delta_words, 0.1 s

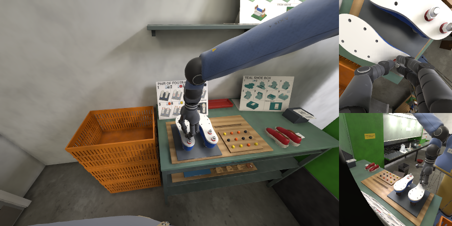R 98 491 423, 0 100 0, 59 0 -80, 4, tips 0 -14 176, 15 11 177, -15 13 177. Base. Camera 638, 0 64 77, 100 0 0

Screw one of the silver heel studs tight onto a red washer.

R right 2 up 1 cw 25 close 4t500513494i500492497m500492497
